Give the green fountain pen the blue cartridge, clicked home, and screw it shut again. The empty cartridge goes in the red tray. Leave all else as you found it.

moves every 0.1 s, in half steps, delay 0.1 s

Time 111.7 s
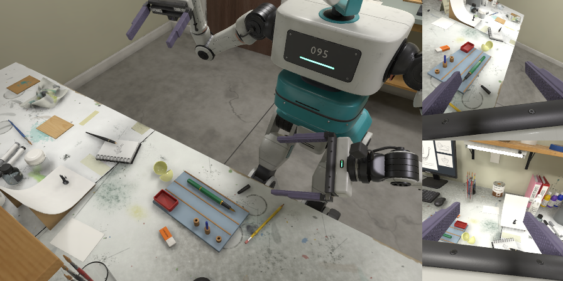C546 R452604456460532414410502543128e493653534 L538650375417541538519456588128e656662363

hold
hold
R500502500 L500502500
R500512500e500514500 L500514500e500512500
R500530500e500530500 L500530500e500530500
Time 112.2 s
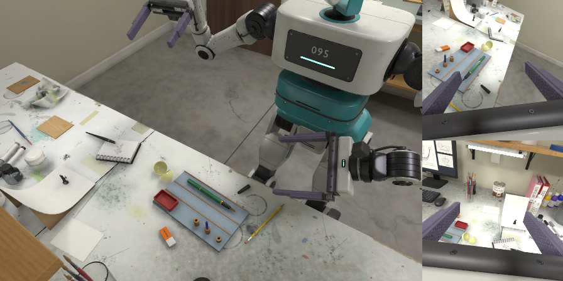C546 R453604456460532414410501543128e493655534 L539650375417541538519457588128e657663364

R500544500e502542500 L500542500e500542500
R500546500e502546499 L500546500e501544502
R500544500e502544499 L500544500e501542502
R500536500e498536501 L500534500e499538498
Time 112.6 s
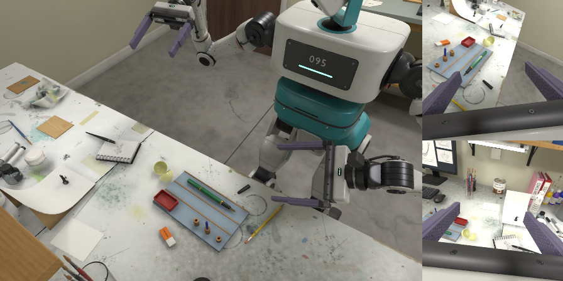C546 R453613456460532414410501543128e494662534 L539659375417541538519457588128e657671364

R500520500e493520502 L500518500e497526495
hold
hold
R500500500 L500502500
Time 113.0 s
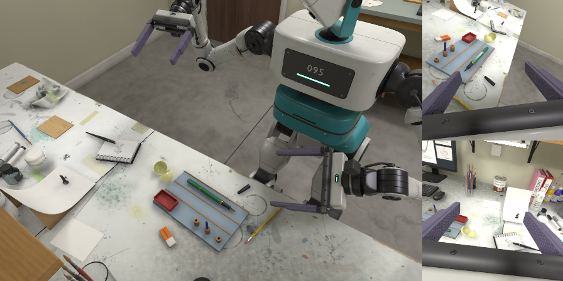C546 R453618456460532414410501543128e493667534 L539664375417540538519456588128e657676363

hold
R500500500500500500490 L500500500500500500487
R509516482504490501500 L501496494484506513500
R525538450510474502478 L502490482457514533472
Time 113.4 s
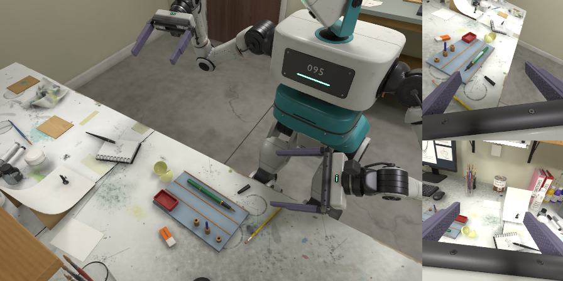C546 R453618456460532414410501543128e493667534 L539664375417541538519457588128e657676363

R534554430512466503500 L504488474441520545500
R538560423514462503488 L507484473434524550483
R538562423514460503500 L506482475431524553500e495528536
R537560425514460503489 L506484475431524553486e483532535
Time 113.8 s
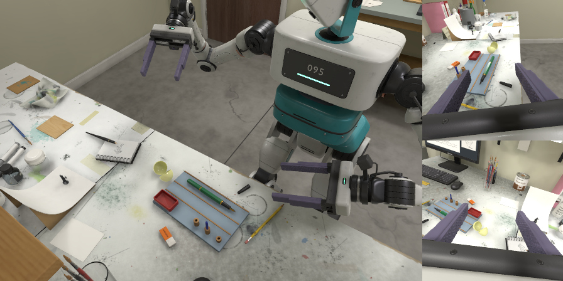C546 R459628442480540410402497520095e493667533 L540661370411528537539503592085e660679369

R539560425514460503500 L506486477431524553500e473528524
R540560423515460506489 L508484477431524553485e466524514
R539558427513460505500 L510484478434522552500e459518506
R535556434512464503500 L509486480437520548500e457512498
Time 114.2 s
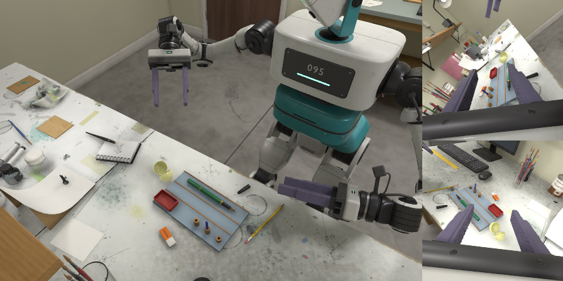C546 R468642424507550413401493488073e486660533 L541657364410511543540563566056e655686375

R530556437512466503489e456474454 L509488482437520546486
R530554437513466505500e458502421 L509490482439522547500
R533554434514464503488e463514402 L509490482439522545490
R533556432514462503500e472524390 L510490484444518542500
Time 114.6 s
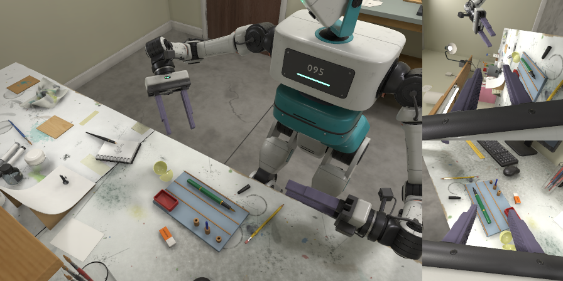C546 R475655410528559424408494461062e476654523 L543654360416501555516596523042e645687373

R534560430513462505491 L508492485454514534500
R536560431513462505500 L504496493475508518500
R537560433513464505492
R538560439509472504500
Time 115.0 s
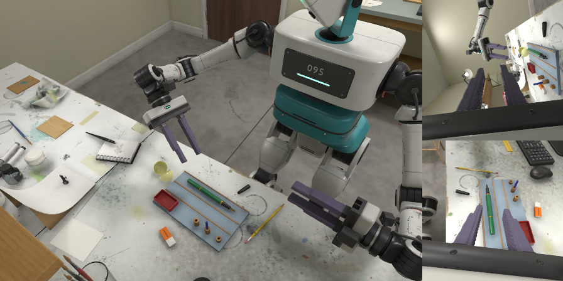C546 R484670393549568445427498432033e471659490 L545653357423500564491599490032e638685368

R537556450506480501500 L500502500500500500500
R530544464504490501500
R522530479 L500500500
R511514490
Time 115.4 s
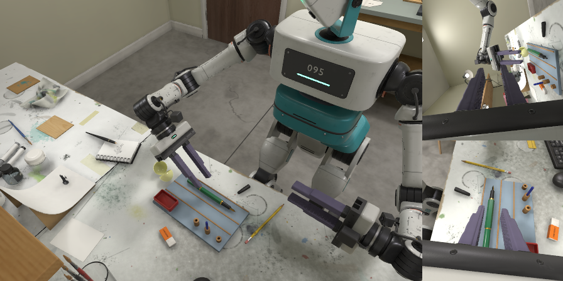C546 R491680383555570456437501422033e473660480 L545653357423500564491599489032e638685368

hold
hold
R502502500500502500490
R509516496500500500500
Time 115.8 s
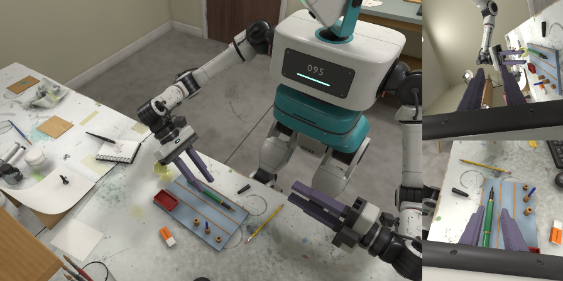C546 R492682382555571455436500423033e474661480 L545653357423500564491599490032e638685368

R518532492
R521538491
R516534492
R512528493
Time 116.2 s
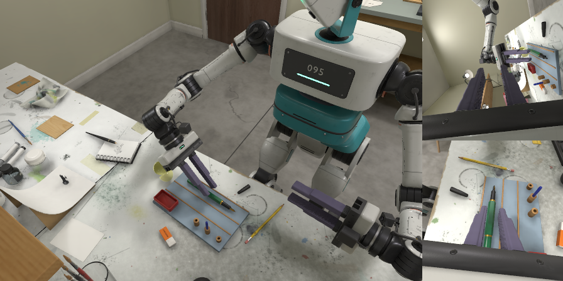C546 R495688380555571455436500423023e475664480 L545653357423500564491599490032e638685368

R508522494
R503512497
hold
R500502500
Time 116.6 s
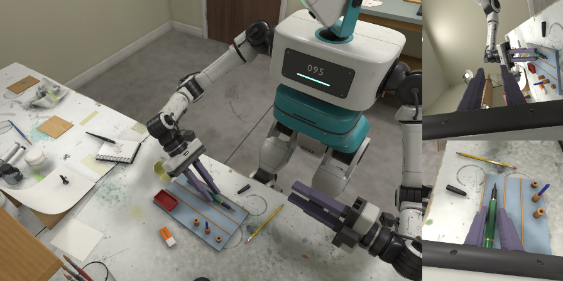C546 R497693379555571455436500423023e477666480 L545653357423500564491599490032e638685368

R502502500500500500477
hold
R500500500
hold
hold
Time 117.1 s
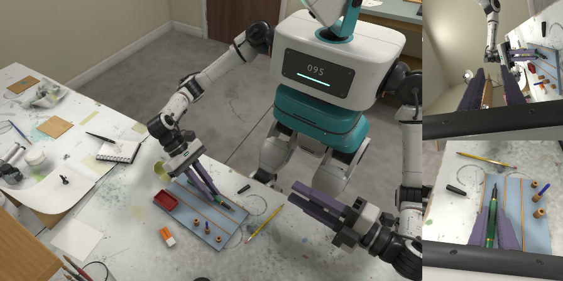C546 R497693379555571455436500423016e477666480 L545653357423500564491599490032e638685368

hold
R502472500500500502500
R506442500497500503500
R523426498487500511500
R540420496477500517500e497498512
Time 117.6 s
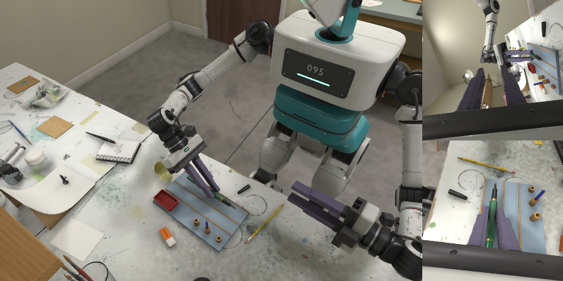C546 R498687379554571454436499423016e476664479 L545653357423500564491599490032e638685368

R553420495470500521500
R557422494467500525500
R559420494467500525500
R560422492469498523500
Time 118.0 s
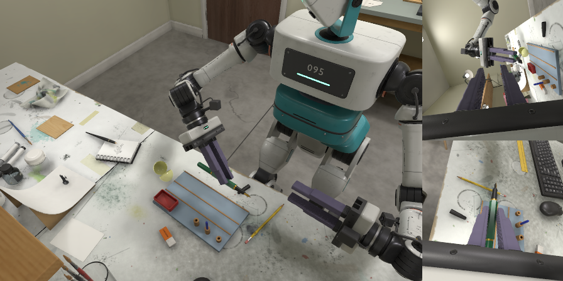C546 R510667378539567437439468427016e474663482 L545653357423500564491599490032e638685368

R561436486477498517500
R561452480487500509500
R552468480493500504500
R539482483
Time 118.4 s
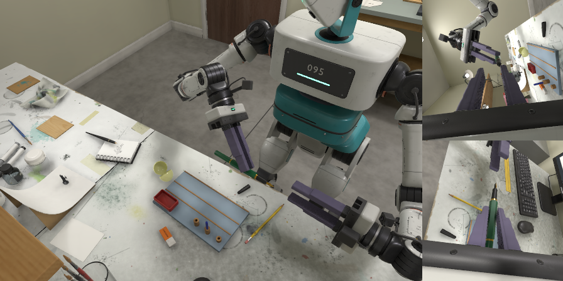C546 R522655375532562428444451433016e475661475 L545653357423500564491599490032e638685368

R519492490
R505498497
R500500500
hold
L498500501500500500497
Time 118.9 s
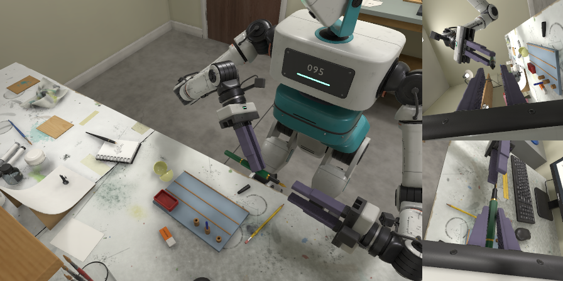C546 R527652372532561427445450434016e476660470 L545653357423500564491599490032e638685368

L482500514
L464500528498498500500
L457500533499498498492
L459500533
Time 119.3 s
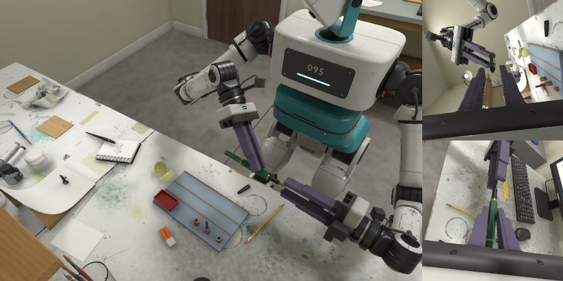C546 R527652372532561427445450434016e476660470 L540653361423501563492599489021e636686369

L467500527
L477500519
L489500510
L497500503
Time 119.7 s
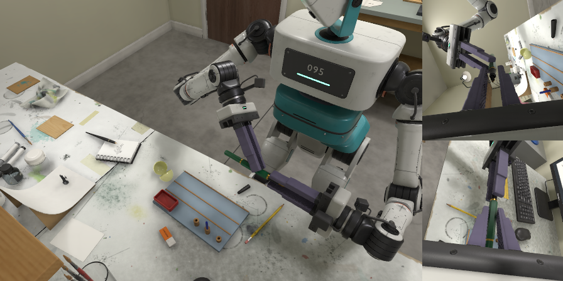C546 R527652372532561427445450434016e476660470 L533653367423501564492599489021e632687371

hold
hold
L500500500500500500479
hold
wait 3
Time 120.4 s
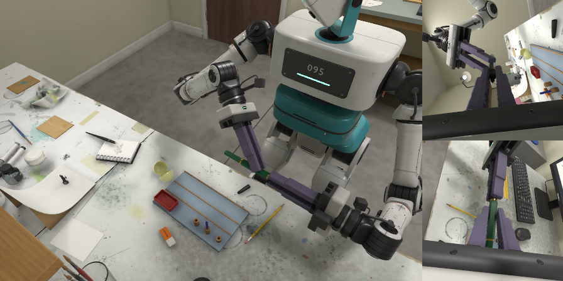C546 R527652372532561427445450434016e476660470 L533653367423501563492599489012e632687371

hold
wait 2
L500500500533500475500
L500500500567500447500
L500500500582500434500
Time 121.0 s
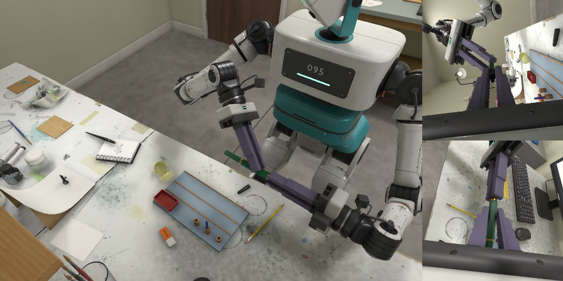C546 R527652372532561428444450433016e476660470 L533653367423501564506600506012e633687371

L500500500588498429500e519492488
L500500500590498428500
L500500500590498430500
L500500500590498430500
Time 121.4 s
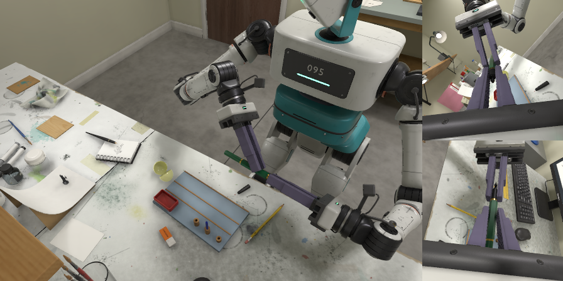C546 R527652372532561427445450434016e476660470 L533653367423501564552558563012e637684367

L500500500590498428500
L500500500590498428500
L498500500590498428500
L498500500590498428500
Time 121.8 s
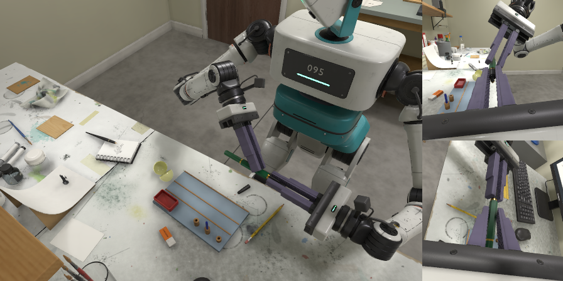C546 R527652372532561428445450433016e476660469 L533653367423501564561473574012e643680363

L500500500590498428500
L500500500590498428500
L500500500590498428500
L500500500590500428500
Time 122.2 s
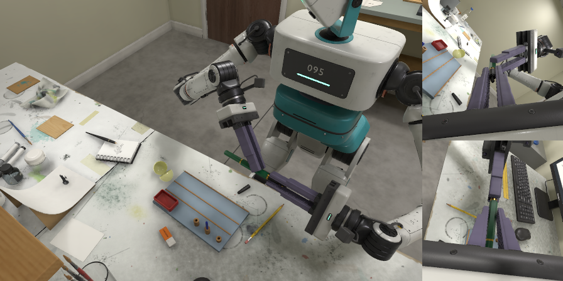C546 R527652372532561427445450434016e476660470 L533653367423500564524408530012e648674358

L500500500588500427500
L500500500588498427500e515472483
L500500500590498428500
L498500500590500428500
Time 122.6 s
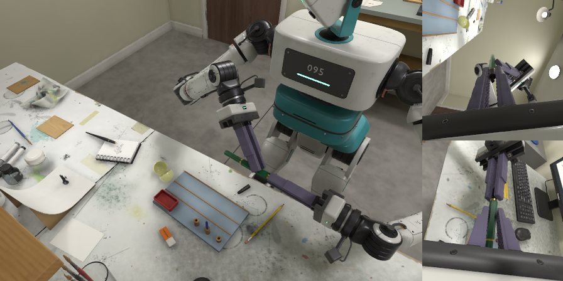C546 R527652372532561427445450434016e476660470 L533653367423500563470412463012e652668354

L498500500588500427500
L500500500588498427500
L500500500590498428500
L500500500590500428500
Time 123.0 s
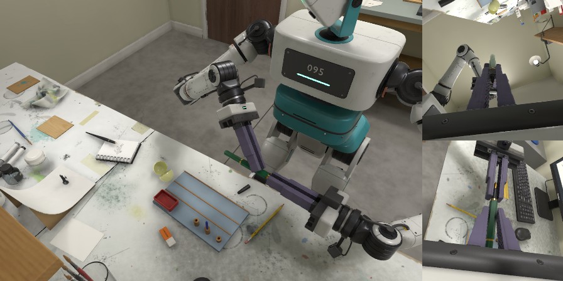C546 R527652372532561427445450434016e476660470 L533653367423501563438482424012e655660350

L498500500590500428500
L500500500588498427500
L500500500588498427500
L500500500590500428500
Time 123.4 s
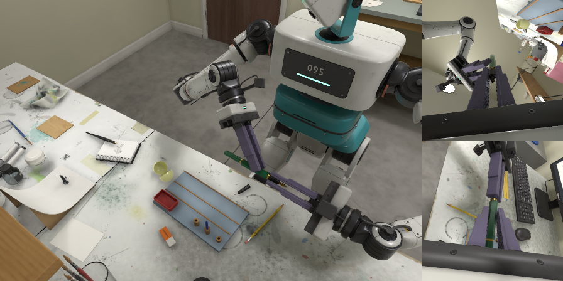C546 R527652372532561427445450433016e476660470 L533653367423501564452565441012e657653347

L498500500587500431500
L500500500567498447500
L500500500545498462500e500470490
L500500502536500470500e496448483
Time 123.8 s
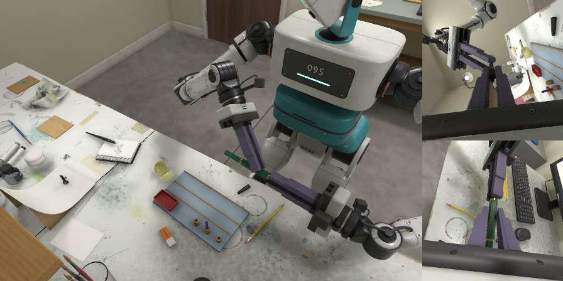C546 R527652372532561427445450434016e476660470 L533653367423500563493599490012e657647345

L500500502531500475510e494440482
L500500500518500484509e495458488
hold
hold
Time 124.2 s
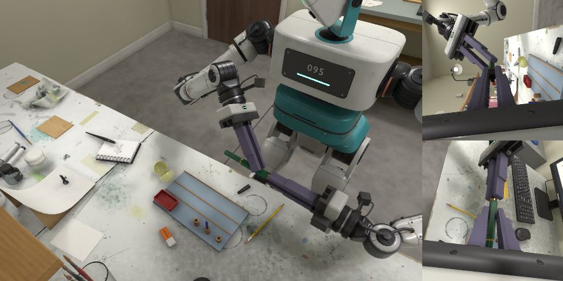C546 R527652372532561427445450434016e476660470 L533653367423500564508599510021e657637342

L500502500490500506500
L500500500464500530500
L500500500436500552500
L500500500418500564500
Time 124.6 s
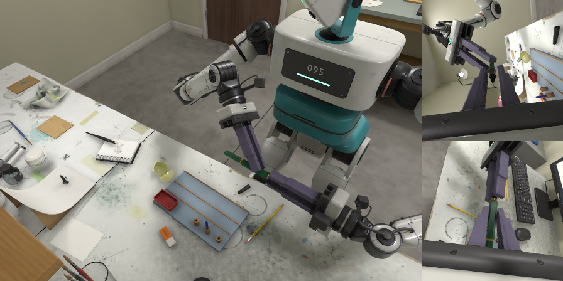C546 R527652372532561427445450434016e476660469 L533653367423501563487598483021e657639342

L500500500412502571500
L500500500410502572500
L500500500410500572500
L500500500410500570500
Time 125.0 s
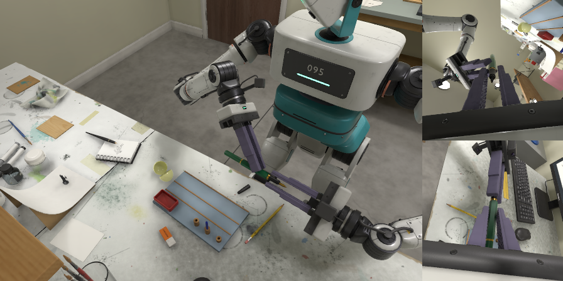C546 R527652372532561427445450434016e476660469 L533653367423501564447555435021e657643343

L500500500410500570500
L500500500410500572500
L500500502412502573500
L500500502412502573500
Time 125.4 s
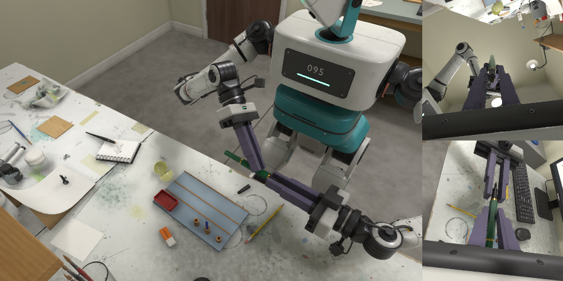C546 R527652372532561427445450434016e476660469 L533653367423501564439469427021e657649345

L500500500410500572500
L500500500410500572500
L500500500410500572500
L500500500410500572500
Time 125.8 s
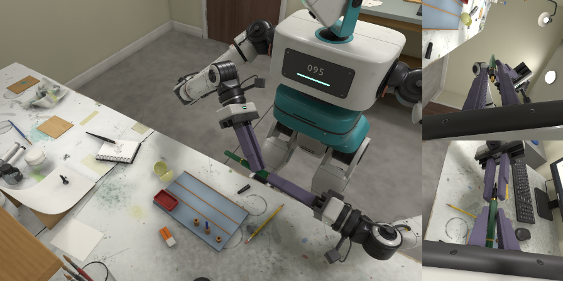C546 R527652372532561427445450434016e476660469 L533653367423501564477407473021e656656348

L500500500410500572500
L498500500412502571500e490528514
L500500500412502571500
L500500500410500572500
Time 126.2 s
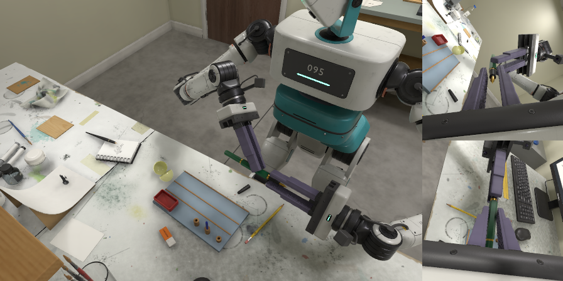C546 R527652372532561427445450434016e476660470 L533653367423501564531413539021e654663351

L500500500410500572500
L500500500410502572500
L500500500410502572500
L500500500410500572500
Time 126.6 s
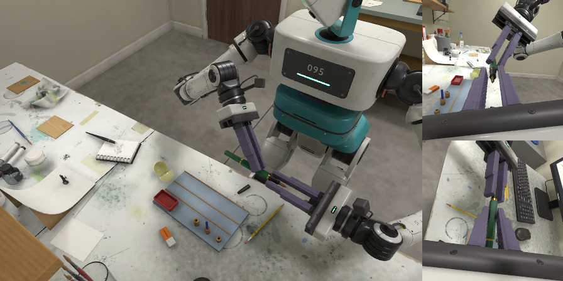C546 R527652372532561427445450434016e476660470 L533653367423501564563485576021e651670355

L500500502410500572500
L500500502410502570500
L500500500410502570500
L500500500410502572500
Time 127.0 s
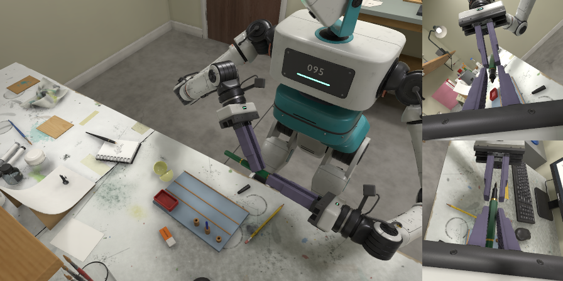C546 R527652372532561427445450434016e476660470 L533653367423501563547568556021e646677360

L500500500412500571500
L498500500421500563500
L500500500434500552479
L500500500461500532500
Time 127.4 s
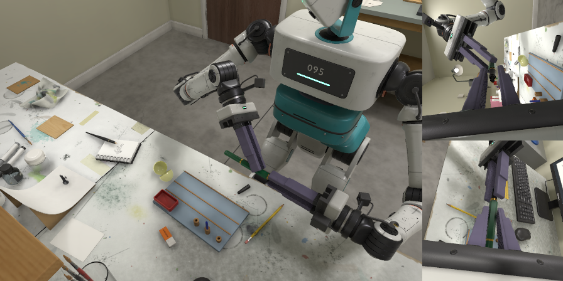C546 R527652372532561427445450434016e476660470 L533653367423501563501600500021e641682365

L500500502487502511500
hold
L500500500500500500500
hold
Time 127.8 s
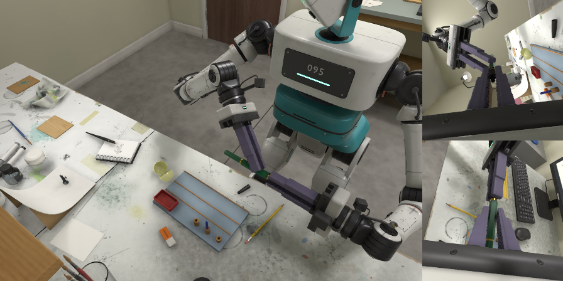C546 R527652372532561427444450434016e476660470 L533653367423500564492599489012e640683366

hold
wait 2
L500500500533500473500
L500500500567500447500
L500500500582500434500
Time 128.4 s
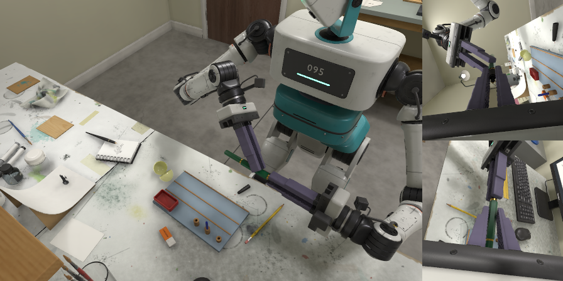C546 R527652372532561427445450434016e476660470 L533653367423500564500600500012e641682365

L500498500588498429500
L500498500588498427500
L500500500590500430500
L500500500590500430500
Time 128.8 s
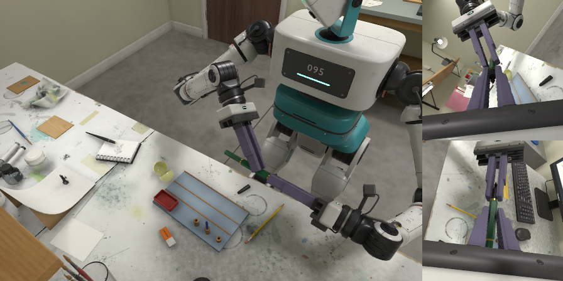C546 R527652372532561427445450434016e476660470 L533653367423501563548566557012e646677361

L500500500590498428500e526466478
L500500500590498428500
L500500500590498428500
L500500500590498428500
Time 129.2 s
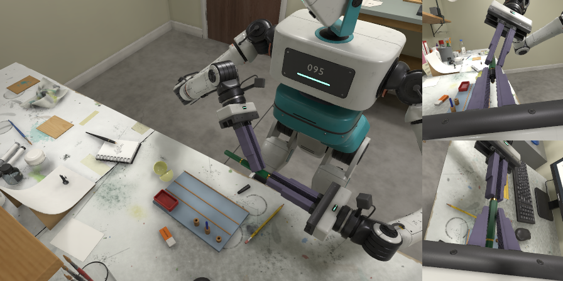C546 R527652372532561428445450433016e476660470 L533653367423500564561472574012e652669355

L500500500588498427500
L498500500588498427500
L498500500590498428500
L500500500590498428500
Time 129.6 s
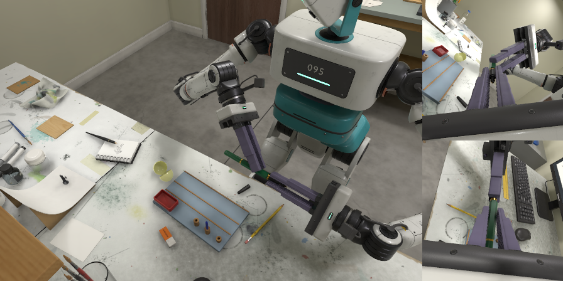C546 R527652372532561427445450433016e476660470 L533653367423501564531413538012e654663352

L500500500588500427500
L500500500588500427500
L500500500590498428500
L500500500590498428500
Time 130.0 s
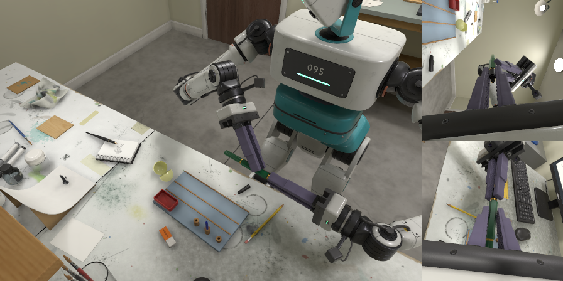C546 R527652372532561427444450434016e476660470 L533653367423500564469412464012e657655348

L500500500588500427500
L500500500588500427500
L500500500590498428500
L500500500590498428500
